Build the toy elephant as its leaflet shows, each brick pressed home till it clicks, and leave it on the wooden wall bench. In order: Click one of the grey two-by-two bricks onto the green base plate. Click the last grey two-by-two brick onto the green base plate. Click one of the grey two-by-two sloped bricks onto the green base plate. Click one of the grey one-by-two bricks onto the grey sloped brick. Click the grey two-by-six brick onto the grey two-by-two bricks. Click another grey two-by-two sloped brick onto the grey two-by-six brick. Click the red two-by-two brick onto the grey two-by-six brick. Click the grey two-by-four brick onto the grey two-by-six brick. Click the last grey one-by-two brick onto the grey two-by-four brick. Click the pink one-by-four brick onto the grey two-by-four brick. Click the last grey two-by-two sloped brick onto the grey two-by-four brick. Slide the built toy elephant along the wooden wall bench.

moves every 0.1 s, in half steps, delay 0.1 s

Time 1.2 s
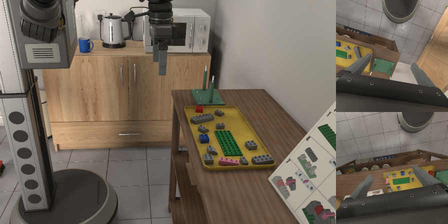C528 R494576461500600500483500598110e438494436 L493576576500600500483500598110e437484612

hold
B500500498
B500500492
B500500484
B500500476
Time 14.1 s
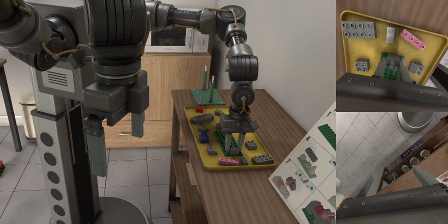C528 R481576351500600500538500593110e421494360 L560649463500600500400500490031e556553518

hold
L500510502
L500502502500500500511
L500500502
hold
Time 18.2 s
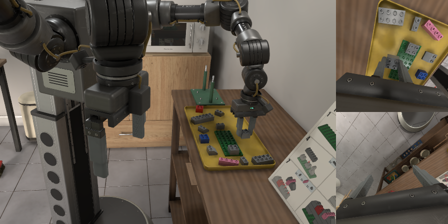C528 R482576351500600500538500593110e420494360 L566639477500600500401500485032e560544533

L457518512
L484514502
hold
L498502500
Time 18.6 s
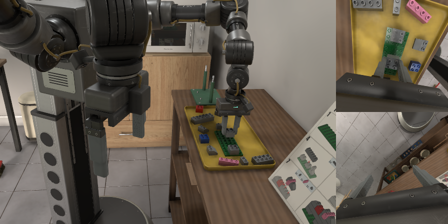C528 R482576351500600500538500592110e420494360 L559642479500600500401500490031e561546534

hold
hold
L502518500
L502532500
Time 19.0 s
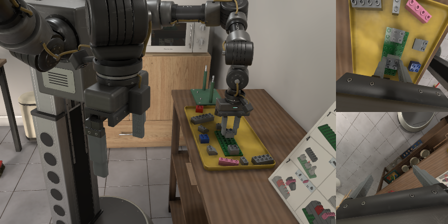C528 R482576351500600500538500593110e420494360 L559642479500600500401500490031e561547533

L500530500
L500516500
L500508500
L500506500500500498500
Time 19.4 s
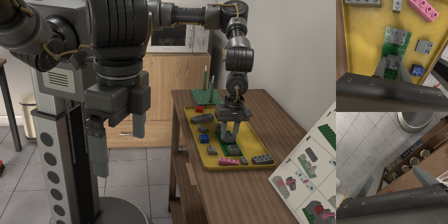C528 R482576351500600500538500593110e420494360 L559648479499600500401499490031e561550533

L500508500
L500514502
L500518502
L500522502
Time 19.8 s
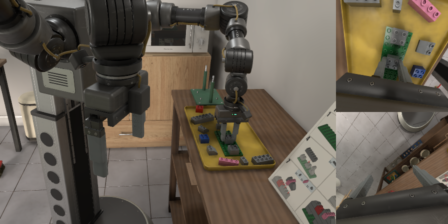C528 R481576351500600500538500593110e420494360 L559649479501600500401501490031e561551533

L500520502
hold
hold
L500510502
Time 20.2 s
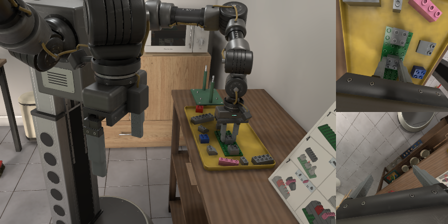C528 R481576351500600500538500593110e420494360 L559649479500600500401500490031e561551532

L500502502500500500511
L500500502
hold
hold
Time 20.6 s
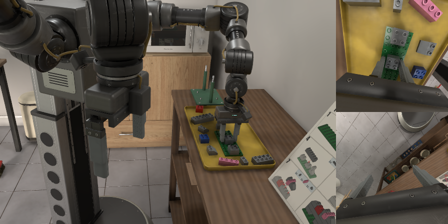C528 R482576351500600500538500592110e420494360 L559649479500600500401500490042e561551533

hold
hold
hold
L498476500500506500500
L495454505500516500500e499456508
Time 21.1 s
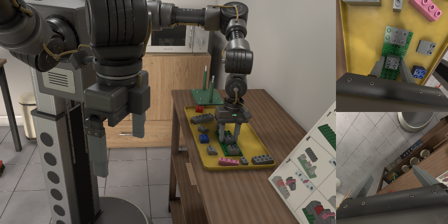C528 R482576351500600500538500592110e420494360 L559649479500600500400500490042e561550533

L479454519500536500500
L459472538500556502500
L445488553500572502500
L440498559500578500500
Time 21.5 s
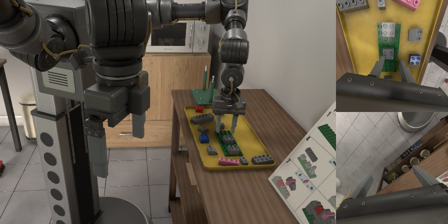C528 R482576350500600500538500593110e421494360 L553641484500600500402500521042e561542539

L436504562500578500500
L441504555500572502500
L456512541500554502500
L470520527500532500500
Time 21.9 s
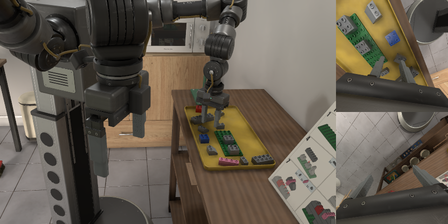C528 R482576351500600500538500593110e421494360 L541641497500600499428500569042e562542545

L484516515502516500500
hold
L500502500
hold
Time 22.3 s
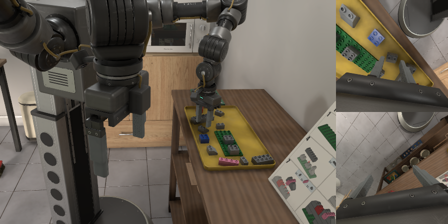C528 R482576351500600500538500592110e421494360 L538644499500600500436500576042e562543545

L500504500
L502518502
L502532502e504520499
L502532500e501522494
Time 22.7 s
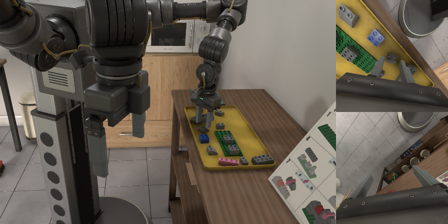C528 R482576351500600500538500593110e420493360 L538647500500600500435500576042e562546545

L500522498e502518498
L500512500e503508504
hold
hold
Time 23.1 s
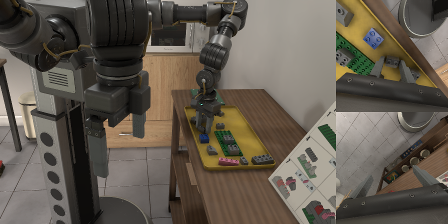C528 R482576351500600500538500593110e421493360 L538651499500600500435500576042e563548544

L498500500500500500460
L500498500500500500460
L500498500500500500460
L500500500500500500469
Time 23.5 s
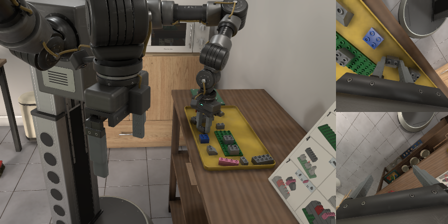C528 R482576351500600500538500593110e421493360 L538651499500600500435500576031e563548544

hold
hold
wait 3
L510482497500478500500
L523462491500452500500
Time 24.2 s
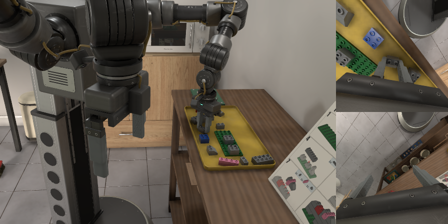C528 R482576351500600500538500593110e421493360 L539649499500600500431500572031e563547545

L540454482500430500500
L551456476500418500500
L561464473500416500500
L562476471500420500500e497486492
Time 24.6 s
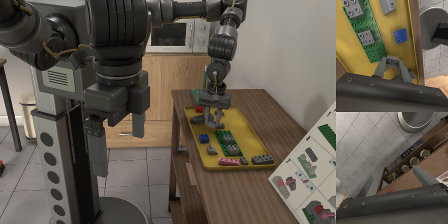C528 R482576351500600500538500593110e421493360 L549640494500600500403500525031e562542546

L553496476500436500500
L540510482500458498500
L521514491500478498500
L508512497
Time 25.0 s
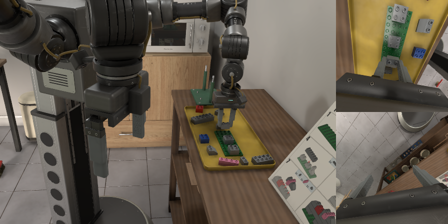C528 R482576351500600500538500592110e420494360 L558641490500600500400500490031e562543544

hold
hold
L498500500
hold
L500504500
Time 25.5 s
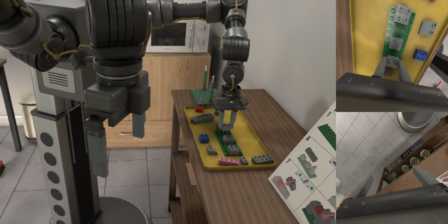C528 R482576351500600500538500593110e420494360 L558642490500600500400500490031e562544544

L500518500
L500532500
L500530500
L500516500
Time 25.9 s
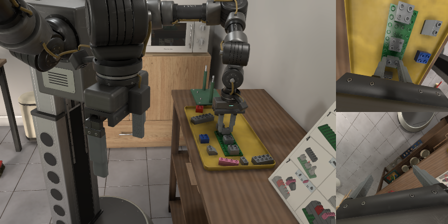C528 R482576351500600500538500593110e420494360 L558647490500600500400500490031e562548543

L500506500
L500506500
L500510500
L500514500
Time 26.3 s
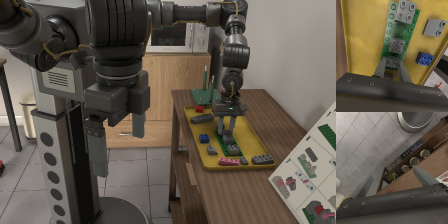C528 R482576351500600500538500593110e420494360 L558648490500600500400500490031e562549543

L500520500
L500522500
L500520500
hold
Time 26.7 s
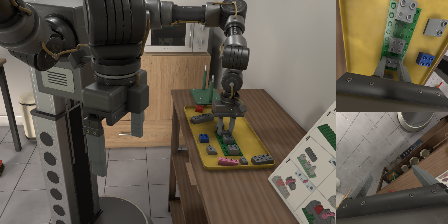C528 R481576351500600500538500593110e421494360 L558649490500600500400500490031e562549542

hold
L500510500
L498502502500500500511
L498500500
hold
